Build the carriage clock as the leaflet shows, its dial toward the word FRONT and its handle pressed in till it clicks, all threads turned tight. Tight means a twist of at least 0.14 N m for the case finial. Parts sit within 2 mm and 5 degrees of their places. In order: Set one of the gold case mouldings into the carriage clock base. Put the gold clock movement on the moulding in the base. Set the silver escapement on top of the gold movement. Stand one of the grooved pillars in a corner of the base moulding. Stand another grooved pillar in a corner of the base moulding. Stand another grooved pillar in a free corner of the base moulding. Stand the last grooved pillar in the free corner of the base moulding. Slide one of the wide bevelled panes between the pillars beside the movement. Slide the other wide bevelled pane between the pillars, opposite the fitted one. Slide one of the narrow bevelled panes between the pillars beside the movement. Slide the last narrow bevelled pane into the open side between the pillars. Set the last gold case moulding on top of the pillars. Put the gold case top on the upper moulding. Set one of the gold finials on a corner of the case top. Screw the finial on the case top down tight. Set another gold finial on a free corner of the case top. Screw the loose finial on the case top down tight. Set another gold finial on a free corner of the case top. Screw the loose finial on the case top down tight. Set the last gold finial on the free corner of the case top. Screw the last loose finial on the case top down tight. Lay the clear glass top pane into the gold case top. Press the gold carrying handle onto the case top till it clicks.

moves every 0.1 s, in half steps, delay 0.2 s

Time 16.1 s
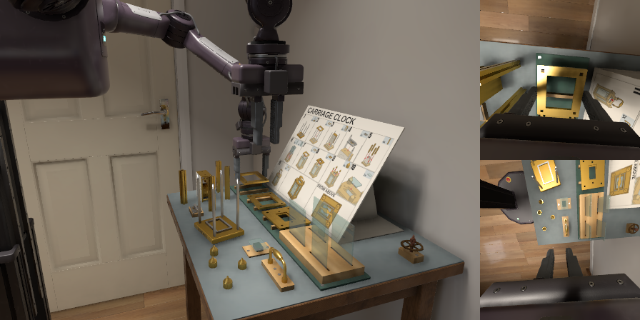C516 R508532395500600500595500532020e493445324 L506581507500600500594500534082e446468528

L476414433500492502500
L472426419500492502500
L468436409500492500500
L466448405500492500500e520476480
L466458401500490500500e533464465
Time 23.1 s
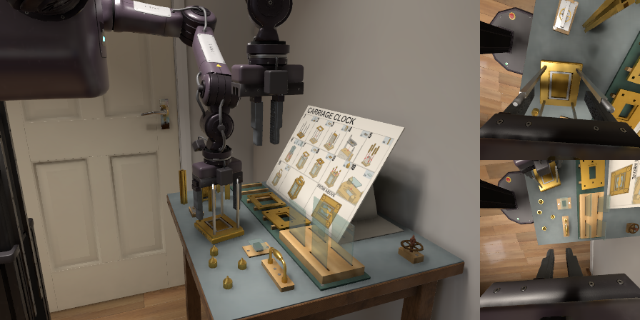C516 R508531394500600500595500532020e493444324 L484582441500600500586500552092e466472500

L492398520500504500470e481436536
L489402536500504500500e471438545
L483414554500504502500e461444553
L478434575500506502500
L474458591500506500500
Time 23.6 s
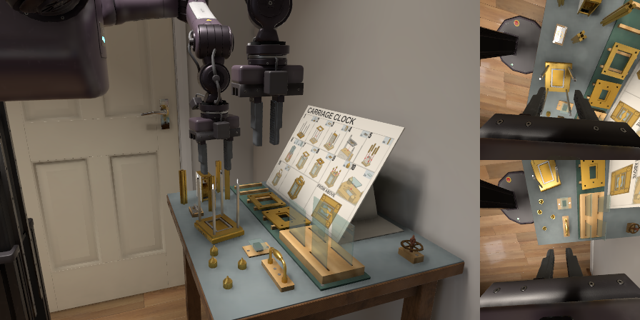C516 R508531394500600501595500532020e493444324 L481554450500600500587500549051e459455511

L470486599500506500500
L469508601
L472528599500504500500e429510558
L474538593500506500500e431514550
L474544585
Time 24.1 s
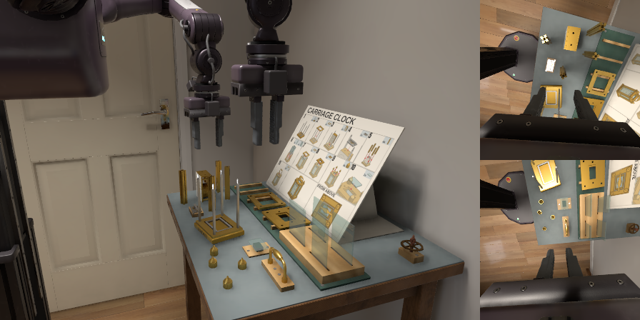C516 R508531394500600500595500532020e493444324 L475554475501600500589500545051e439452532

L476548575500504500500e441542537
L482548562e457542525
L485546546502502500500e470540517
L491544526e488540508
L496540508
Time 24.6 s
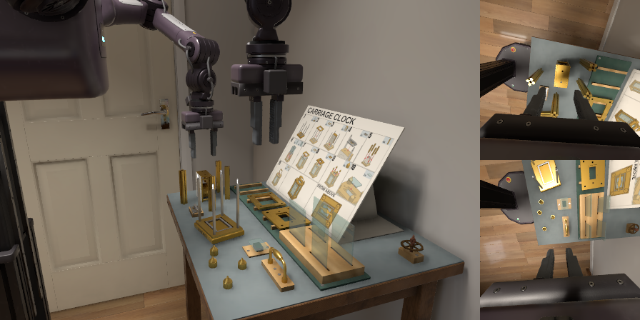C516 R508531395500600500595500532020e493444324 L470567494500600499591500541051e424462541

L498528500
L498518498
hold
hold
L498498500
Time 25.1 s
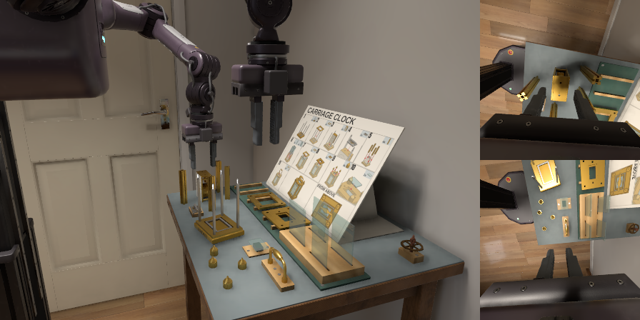C516 R508531394500600500595500532020e493444324 L469574495500600500591500541051e425466541

hold
L498502500
L498512498500502500500
L500526498500504500500
L500536500
L498538500
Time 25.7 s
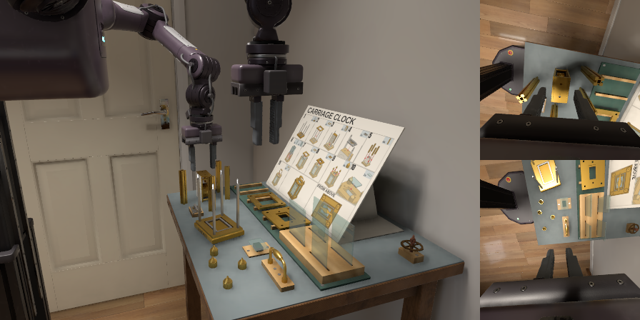C516 R508531394500600500595500532020e493444324 L469577495500600500592500540051e426468540

L498528500
L498518500
hold
hold
hold
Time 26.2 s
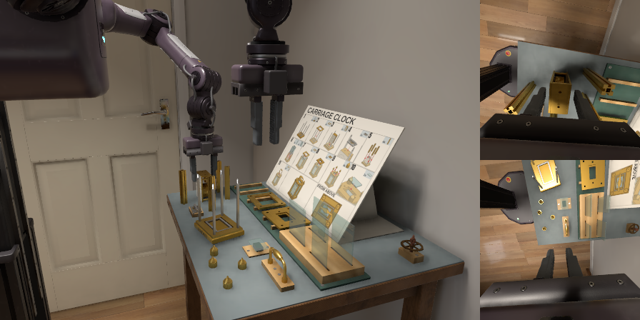C516 R508531394500600500595500532020e493444324 L469584495500600500592500540051e427471539

hold
hold
L498498498
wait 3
L498500498500500500460
L498500498500500500460
L498498500500500500460
L498498500500500500460
L498498500500500500466
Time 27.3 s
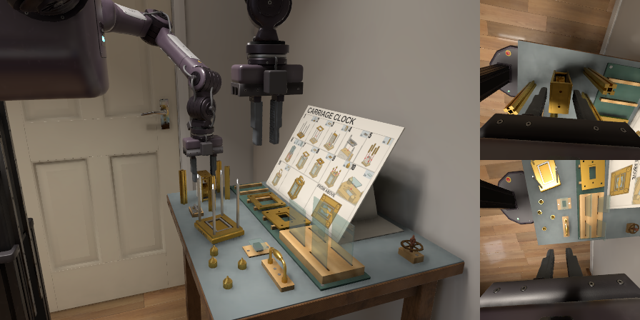C516 R508531394500600500595500532020e493444324 L469584495500600500592500540034e428471539

hold
L498490500
L498476498
L500448494500500498500
L502418488500498498500e490464506
L505402476498496498500e494458502
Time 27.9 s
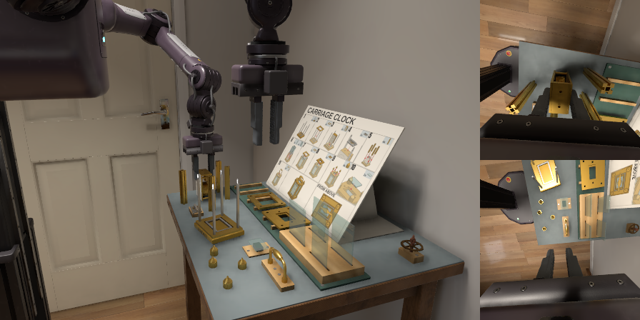C516 R508531395500600500595500532020e493444324 L469581495500600500592500540034e426469540

L507400462500494496500e508458494
L511406446500494496500e524460487
L518414430498494498500e543464477
L520426418498494498500e559468465
L522440409500494496500e571458454
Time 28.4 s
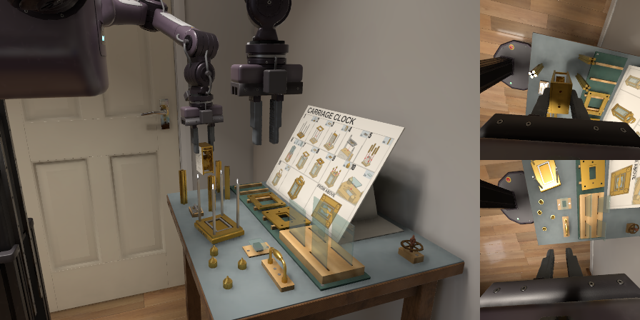C516 R508531395500600500595500532020e493444324 L472555485503600499590498544034e429458538

L522452403500494496500e580452436
L523462399500494496500e578450426
L522474401498494496500e572460418
L520486406498494496500e564478422
L516496420e552494435
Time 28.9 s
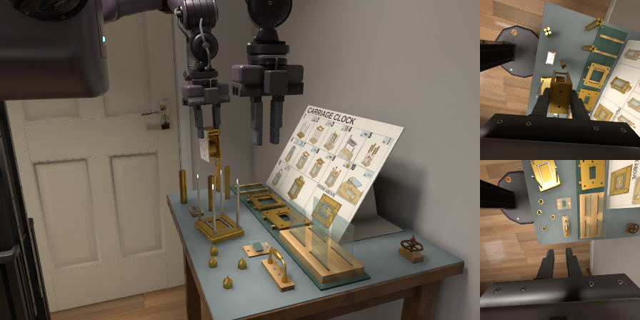C516 R508532394500600500595500532020e493444324 L478542459506600500587495549034e449446521

L514504436500498498500
L509516456
L503534478
L498558494
L498580500
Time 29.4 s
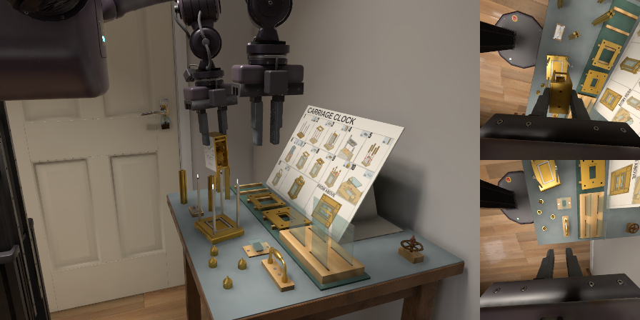C516 R508532394500600500595500532020e493444324 L483545441507600500586494551034e460448507

L496588502
L496584502
L496570502
L496554502
L496538502
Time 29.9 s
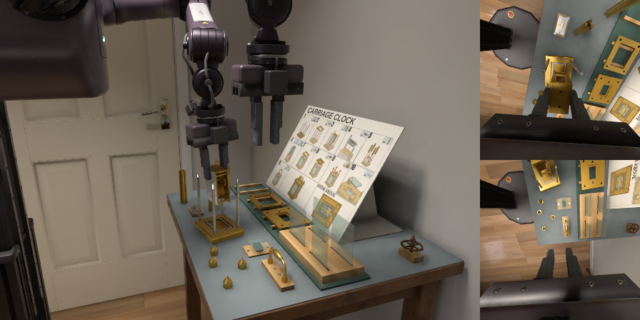C516 R509532394500600500595500532020e493444324 L483569441507600500586494551034e465462504

L496522500
L498510502
hold
hold
hold
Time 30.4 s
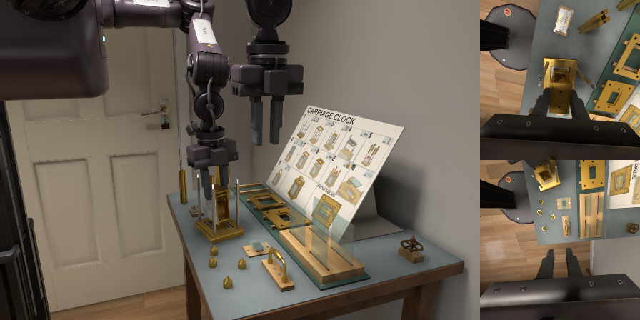C516 R508531394500600500595500532020e493444324 L483575441507600500586494551034e465467503

hold
hold
L496496502
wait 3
L498502500500498498500
L498510500
L496512502
L498508502
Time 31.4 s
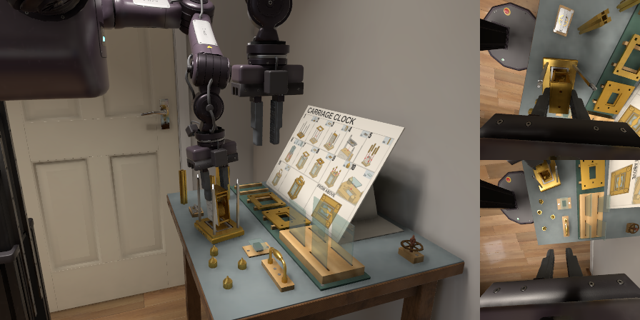C516 R508532394500600500595500532020e493444324 L483577441508600500585493552034e465468503

hold
L496500500
L492500502
L490500502
L492498502
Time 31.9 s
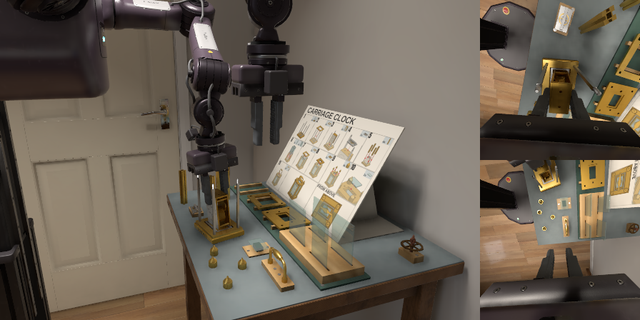C516 R508532394500600500595500532020e493444324 L483578441508600500585493552034e465469502

L496498502
L498500502500500504500
L500500502500500506500
L500500502500500508500
L502500500500500508500
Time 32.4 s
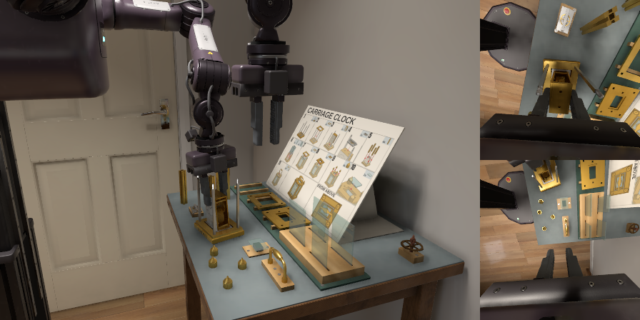C516 R508532394500600500595500532020e493444324 L483579441506600499585495552034e465470503

L502500500500500506500
L500498500500500504500
L500498500500500502500
hold
hold
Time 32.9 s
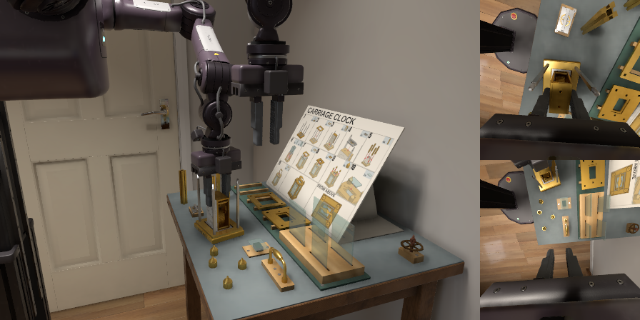C516 R508531394500600500595500532020e493444324 L483580441500600499585500552034e466470501

hold
L498498502500500500514
hold
hold
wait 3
L498492502
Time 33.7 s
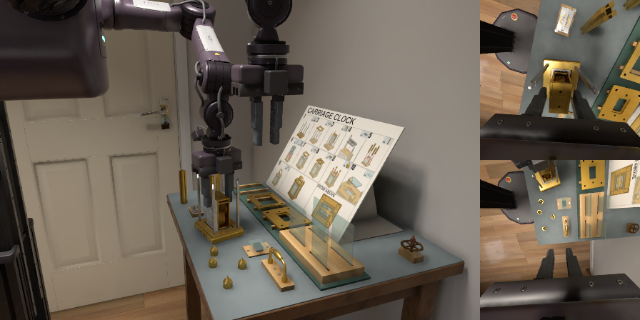C516 R508532394500600500595500532020e493444324 L484580441500600500585500552048e466470501

L498478502
L496452502500506500500
L496424502500518500500e494448512
L490410512500536500500e488430518
L481410526500556500500e477428527
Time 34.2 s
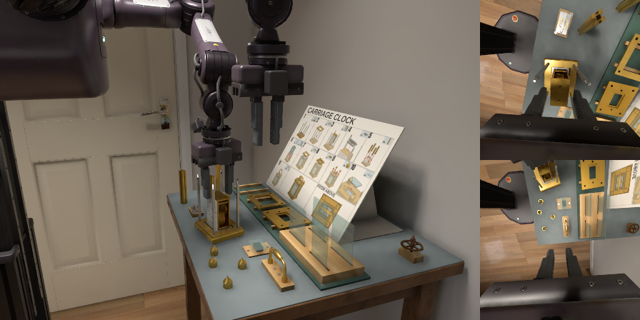C516 R508532394500600500595500532020e493445324 L483567441500600500590500543048e465463503

L471432543500570500500e467436539
L461464559500574500500
L456494565500574500500
L458520563500576502500
L463538555500576500500e475502531
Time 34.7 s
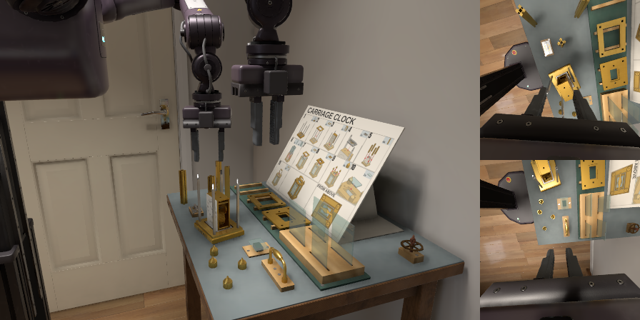C516 R508531394500600500595500532020e493444324 L476556454500600500599499486048e456449515

L467552547500576500500e481520530
L471562541500574500500e479558539
L475572535500574500500e477578541
L479576529500570500500e485578526
Re502498504 L486576520500560500500e490568514
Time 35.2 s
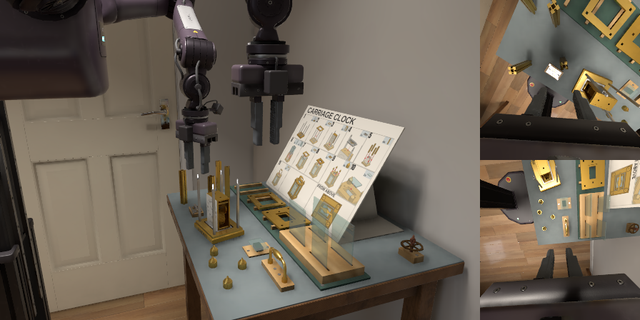C516 R508531394500600501595500532020e493444324 L468571466500600499565500424048e449459525

L492566510500546498500e496554504
L496552504500528498500e498544498
L496538500500514500500e496538500
L498524500e494532502
L498512500e494522502
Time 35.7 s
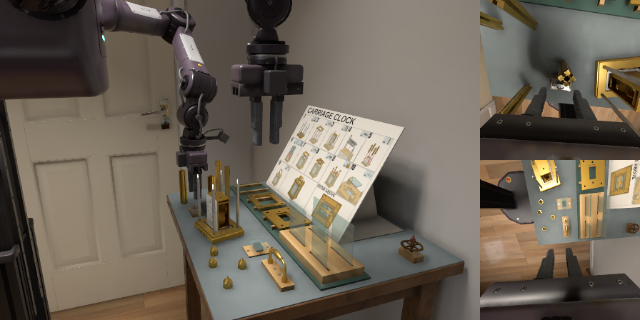C516 R508531394500600500595500532020e493444324 L466587469499600500534500406048e447474526

Le498506502
hold
hold
hold
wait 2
L498500500
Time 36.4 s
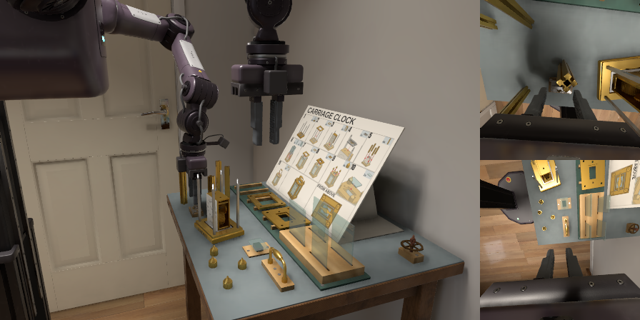C516 R508531394500600500595500532020e493444324 L466589469499600500534500406048e447476527

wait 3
L500510498500502500500
L500520498500504498500
L498526500500504498500
L498528500
L498522500500502500500
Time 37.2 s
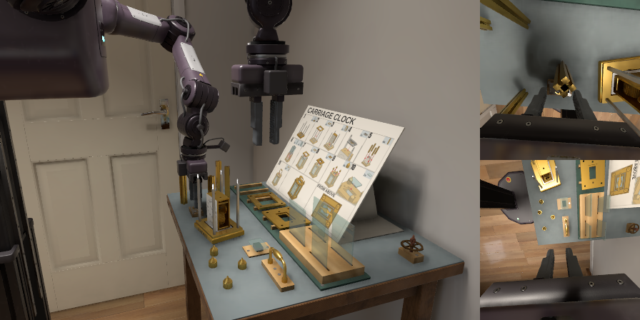C516 R508531394500600500595500532020e493444324 L466593469500600500531500405048e447479525

L498514500
hold
hold
hold
hold
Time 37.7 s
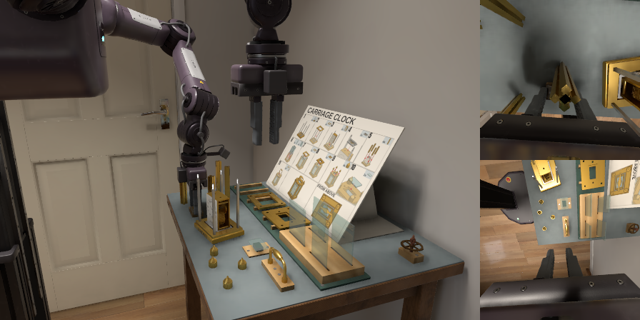C516 R508531394500600500595500532020e493444324 L466596469500600500530500405048e448481525

L498502500500500500460
L498502500500500500460
L498502500500500500460
hold
L498502500500500500460
L498502502500498500490
L498494502500498500490
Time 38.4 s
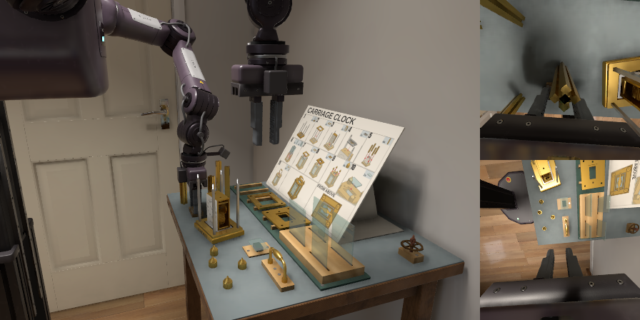C516 R508531394500600500595500532020e493444325 L466596469500600500530500405041e448481525

L498480502500500500490
L502454496500498500500
L504426488500494500500
L513410474500490500500
L523410459500486500500e526454481
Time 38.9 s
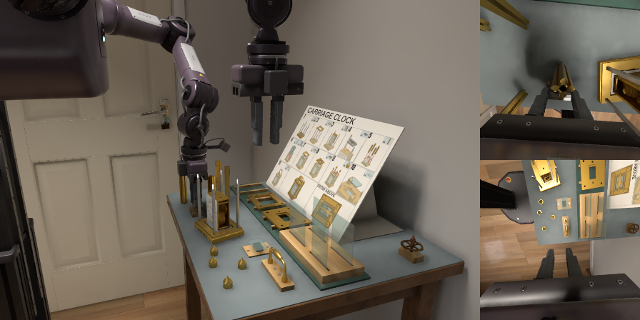C516 R508531394500600500595500532020e493444324 L467584467500600500534500406041e447476526

L533422443500484502500
L540434433500484502500
L542446429500484500500
L540460431500486500500
L533476441500490500500
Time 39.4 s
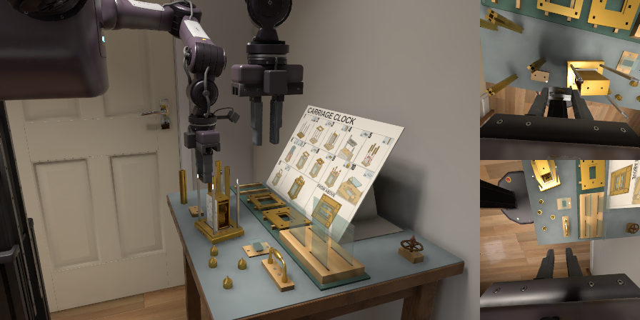C516 R508532394500600500595500532020e493444325 L477567452500600500546500411041e457467516

L527492451500492500500
L519508468
L508526486500498498500
L500530498
L496522502
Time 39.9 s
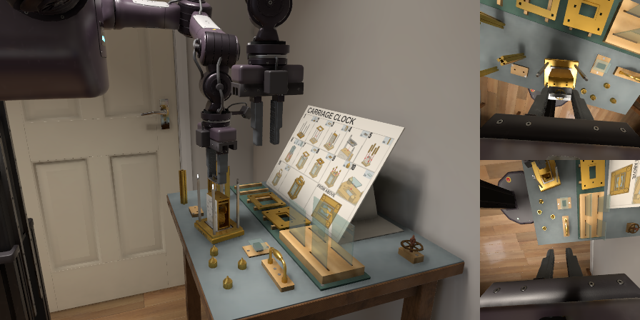C516 R508531394500600500595500532020e493444325 L484567441499600500552500415041e464469505

L498512502
hold
hold
hold
hold
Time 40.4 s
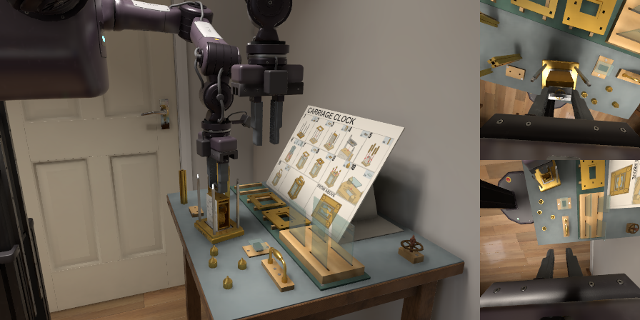C516 R508532394500600500595500532020e493444324 L484570441500600500552500415041e464471505

hold
hold
L496500504
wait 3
L498504502
L498510502
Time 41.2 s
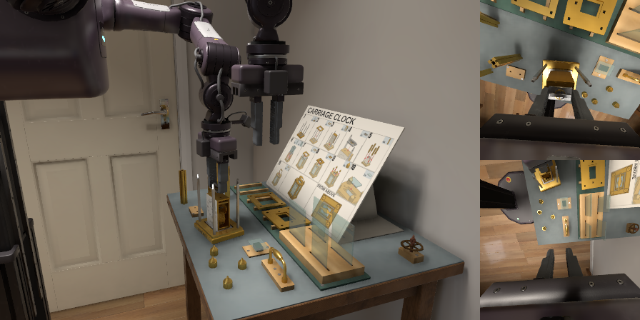C516 R508531394500600500595500532020e493444324 L483570441500600500552500415041e464471505

L496514502
L496514502
L498512500
L498508500
hold
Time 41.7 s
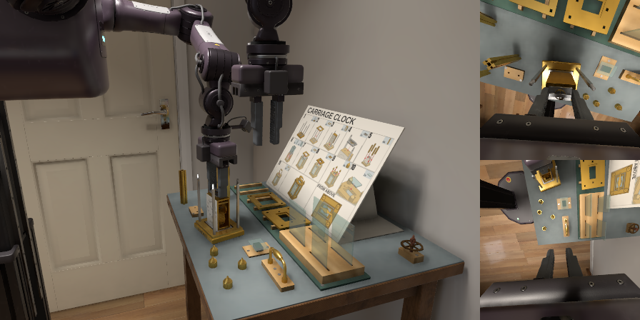C516 R508531394500600500595500532020e493444324 L483574441500600500552500415041e464473505

hold
L498500502500500500510
hold
hold
hold
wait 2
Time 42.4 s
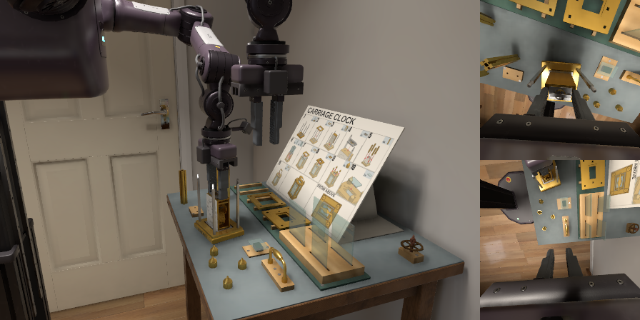C516 R508531394500600500595500532020e493444324 L483574441500600500552500415051e464474505

L496498500
L496486500
L498470502e500478504
L496448510500494500500e496468512
L494434520500486500500e487458528
L489438540500476500500e479448535
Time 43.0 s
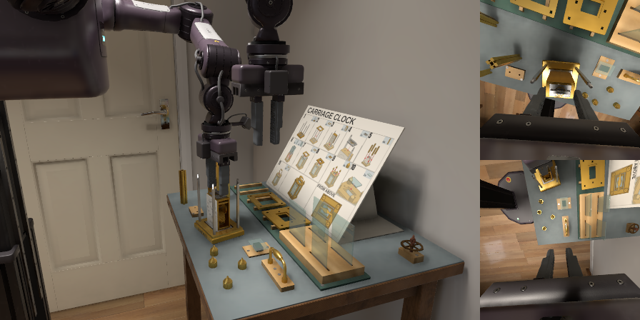C516 R509531394500600500595500532020e493444324 L483568442500600500553500415051e464469506

L484452562500468500500e467454547
L482470570500466500500e459470557
L482486572500464500500
L484496572500464500500
L484506572500466500500
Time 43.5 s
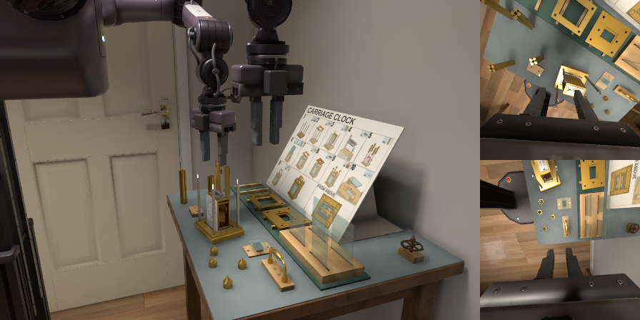C516 R508531394500600500595500532020e493444325 L480557459500600500578500437051e454460520

L484520564500470500500
L487534554500474502500
L491542532500482500500
L496540512500490500500
L498528502
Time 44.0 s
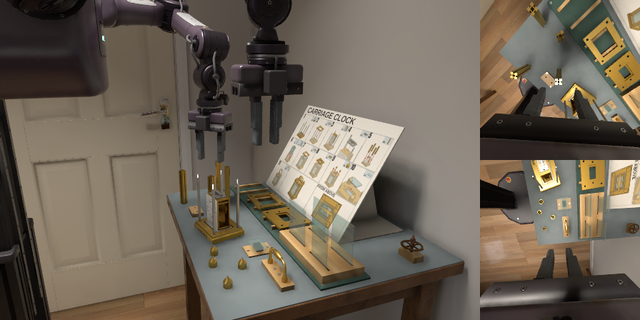C516 R508531394500600500595500532020e493444324 L477564472500600499590500456051e443464530

L498516498
L496508500
hold
hold
L498498500
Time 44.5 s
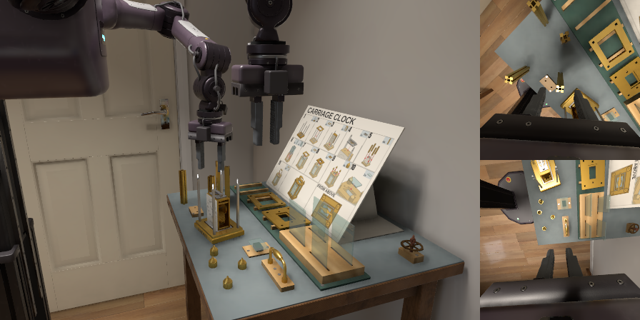C516 R508531394500600500595500532020e493444324 L477568473500600499591500458051e443467530

hold
hold
L498498498
hold
L498500498
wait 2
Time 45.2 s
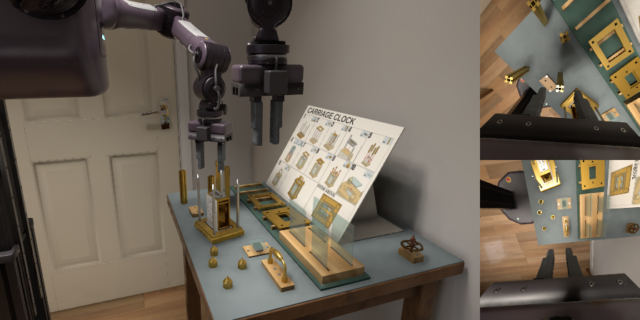C516 R508531394500600500595500532020e493444325 L477568472500600499590500457051e444467530

L498498500
L498506500500500500479
L498520502
L496532502502502498500
L498540500
L498536500
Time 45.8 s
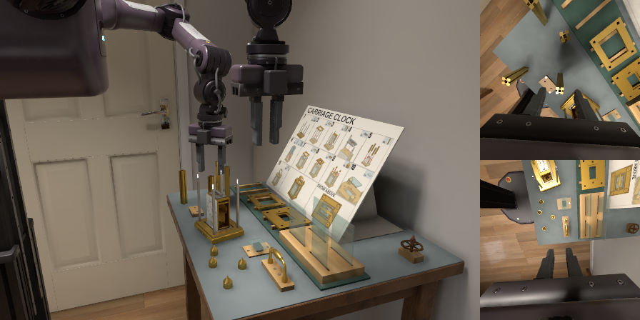C516 R508531394500600500595500532020e493444325 L477572472500600500590500457051e444469529

L498524500
L498512500
hold
hold
hold
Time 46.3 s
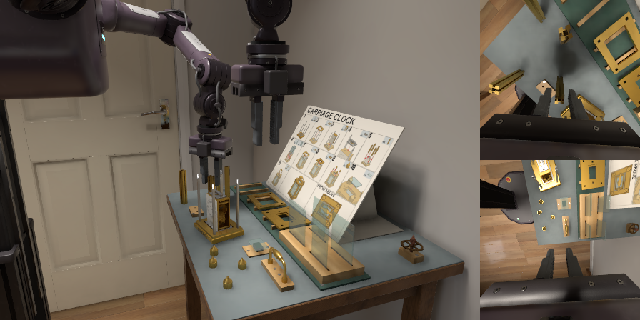C516 R508531394500600500595500532020e493444325 L477579472500600500590500457030e445473528

L498498500500500500470
hold
hold
hold
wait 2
L498492500
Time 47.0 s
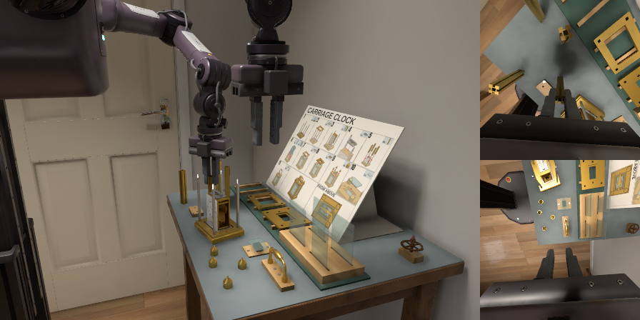C516 R508531394500600500595500532020e493444325 L477578472500600500590500457015e445473528

L498478500
L498454498500506500500
L496428494500512500500
L500410486500516500500
L501404474500522500500e506446494
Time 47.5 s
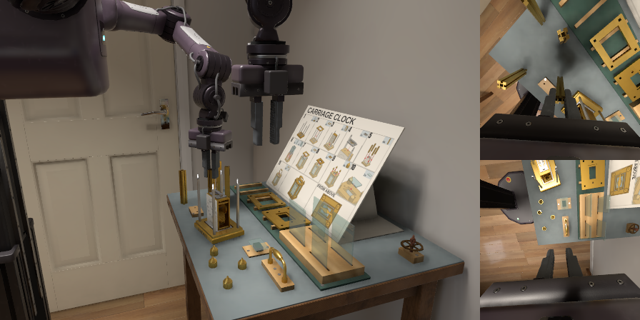C516 R508531394500600500595500532020e493444325 L477569472501600500588500453015e444468529

L503406460500526500500e521424475
L503410448500528502500e529408457
L506418436500528502500e531416449
L506428426500528500500e532424439
L506438418500528500500e534440433
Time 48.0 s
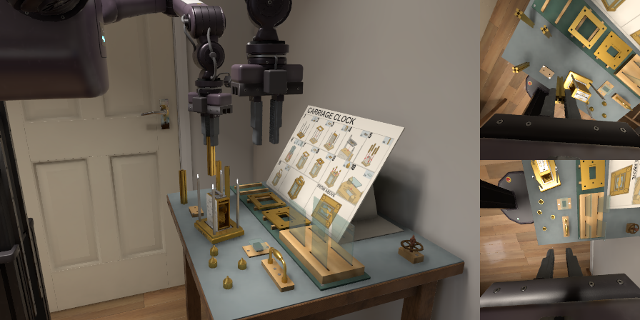C516 R508531394500600500595500532020e493444324 L479544460500600500574500433015e449448522

L506450412500526500500e536460429
L508464412498524500500
L508478418498520500500
L506492432500514498500
L503504446500510498500
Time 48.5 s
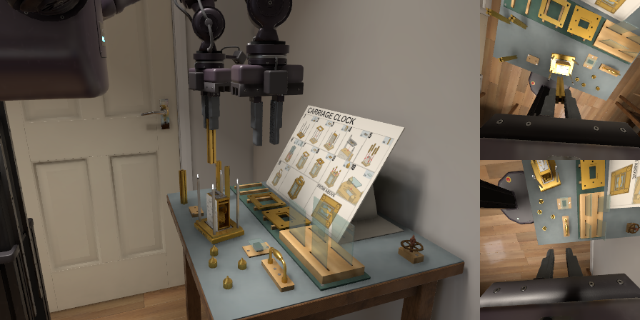C516 R508532394500600500595500532020e493444325 L481533437500600500557500418015e459437502

L501516464498508500500
L498526486
L496528500
L498520502
L498512502
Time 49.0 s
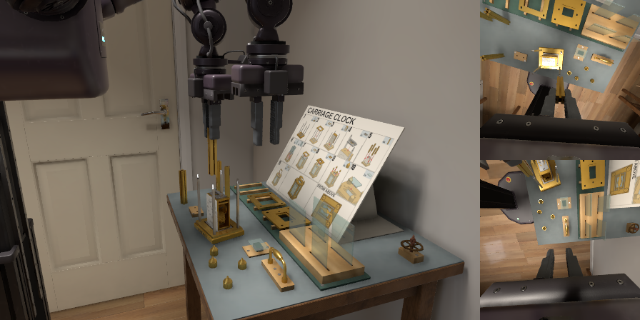C516 R508531394500600500595500532020e493444325 L482538428500600500552500414015e464440495

hold
hold
hold
L496498502
hold
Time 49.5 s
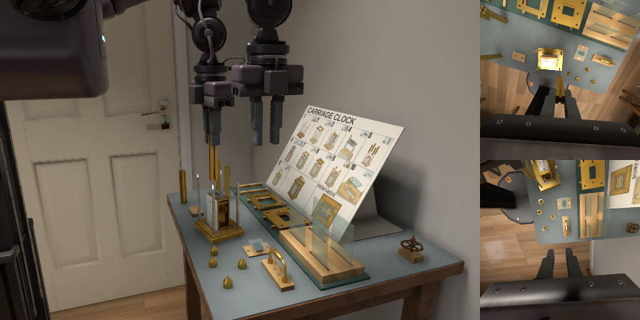C516 R508531394500600500595500532020e493444325 L482539428500600500552500414015e464441494

hold
L496498504
hold
hold
L496498502
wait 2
L498504502
L498508502
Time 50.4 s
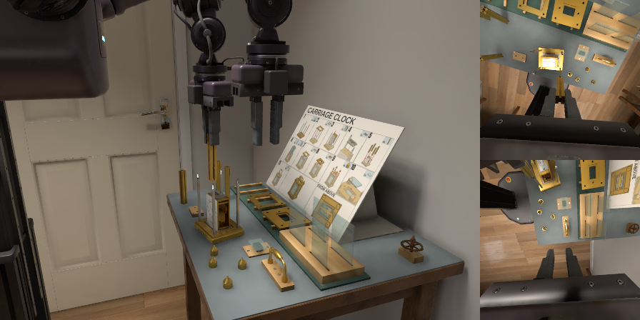C516 R508531394500600500595500532020e493444325 L482539429500600500552500414015e464441495

L498512500
L496512500
L496510502
L496506502
hold
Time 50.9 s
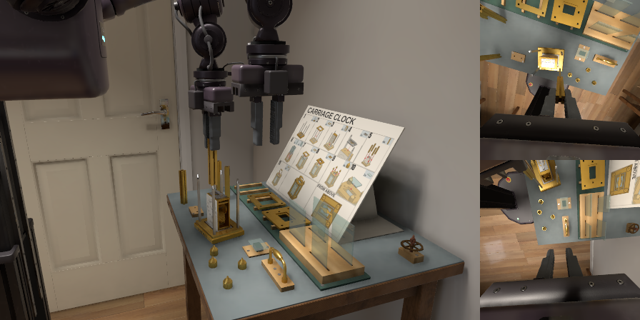C516 R508532394500600500595500532020e493444325 L482543428500600500552500414015e465443494

hold
hold
L498514502
L498532502e508516488
L496556502e512526486
L496574502
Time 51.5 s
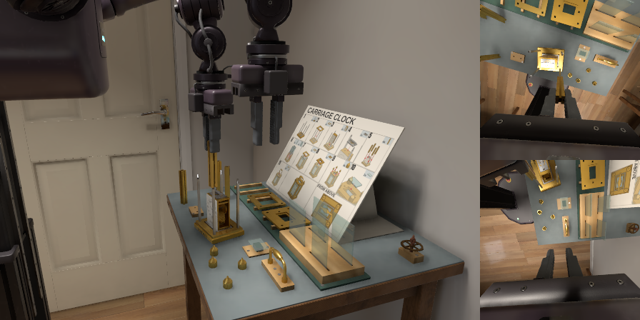C516 R508531394500600500595500532020e493444325 L482546429500600500552500414015e466445493

L496582502
L496580502
L496568502
L496554502
L496536502
